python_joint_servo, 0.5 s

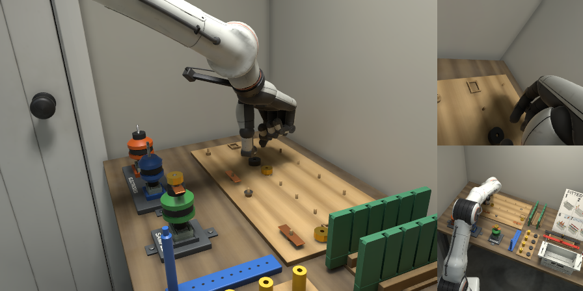R joints 18 32 87 27 35 -65, 764 -134 894, 2 0 -100, 98 20 2, 17, tips 24 40 155, 25 94 157, 9 62 105, -14 57 93, -30 56 85. Torso joints 453. Camera 155 -610 1228, 65 66 -38, 69 -72 -5
arm.servo_j([0.307, 0.562, 1.525, 0.467, 0.618, -1.129])
arm.gripper.move(0.017)
arm.move_thumb(0.024, 0.040, 0.155)
arm.move_index(0.025, 0.094, 0.157)
arm.move_middle(0.009, 0.062, 0.105)
arm.move_ring(-0.014, 0.057, 0.093)
arm.move_little(-0.030, 0.056, 0.085)
torso.move(0.453)

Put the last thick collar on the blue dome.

arm.servo_j([0.300, 0.590, 1.566, 0.568, 0.555, -1.195])
arm.gripper.move(0.018)
arm.move_thumb(0.024, 0.039, 0.155)
arm.move_ring(-0.014, 0.058, 0.093)
arm.move_little(-0.030, 0.056, 0.084)
